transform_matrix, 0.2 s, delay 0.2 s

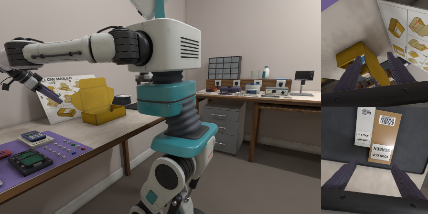R 400 -274 89, 2 0 -100, -100 0 -2, 88. L 610 208 156, 0 -71 -71, 94 -24 24, 64. Base. Camera -343 623 300, 55 -80 -23, -83 -56 -4
right matrix: 0.005 -1.000 0.015 0.400 -1.000 -0.005 -0.002 -0.274 0.002 -0.015 -1.000 0.089; gripper: 0.088
left matrix: 0.346 0.938 0.000 0.610 0.663 -0.244 -0.708 0.208 -0.664 0.245 -0.707 0.156; gripper: 0.064
base: 0.000 0.000 0.000

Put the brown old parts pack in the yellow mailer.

right matrix: 0.005 -1.000 0.002 0.385 -1.000 -0.005 -0.005 -0.287 0.005 -0.002 -1.000 0.082
left matrix: 0.345 0.938 0.001 0.610 0.664 -0.244 -0.707 0.209 -0.663 0.245 -0.708 0.156
